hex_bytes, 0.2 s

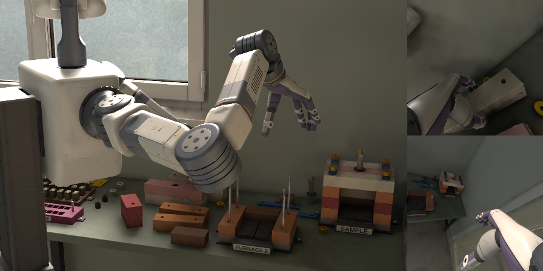R 194 405 1355, 0 100 0, 85 0 53, 96, tips 15 -12 123, 21 106 124, 4 106 125, -13 107 122, -28 104 102. L -22 826 2097, 0 100 0, -33 0 -94, 66, tips 15 -6 124, 24 -87 126, 7 -87 126, -10 -40 66, -21 -40 60. Base. Camera 896, 0 30 95, 100 0 0

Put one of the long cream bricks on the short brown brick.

80080080080080080000080080080080080080080080080080080080080080080080080080080080080069B7FF7DE80080081B800800821800800800800800800800800800800
